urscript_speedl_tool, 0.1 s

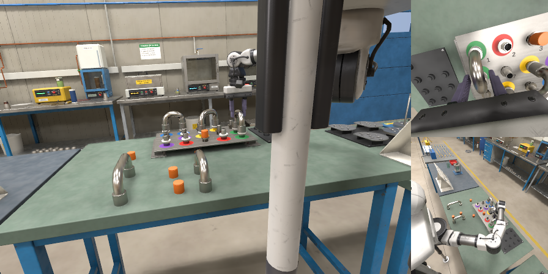R 131 189 956, 1 100 0, -98 1 -17, 41. Base. Camera 313, -2 29 96, 100 6 0

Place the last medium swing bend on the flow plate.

speedl(in_tool([0.000, 0.002, -0.057, 0.00, 0.00, 0.00]), a=5)
rq_move(160)
set_base([0.000, 0.000, 0.00])
